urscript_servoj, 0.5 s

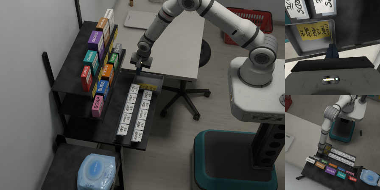R joints 14 55 98 1 15 82, 634 -142 58, 18 -4 -98, 98 -12 19, 0. Torso joints 585. Camera 487 1201 1446, 6 -65 -76, -100 -9 0
servoj([0.2441, 0.9648, 1.7165, 0.0211, 0.2700, 1.4271])
rq_move(255)
set_torso([0.585])

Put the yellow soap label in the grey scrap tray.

servoj([0.2443, 1.0086, 1.7038, 0.0113, 0.2494, 1.4352])
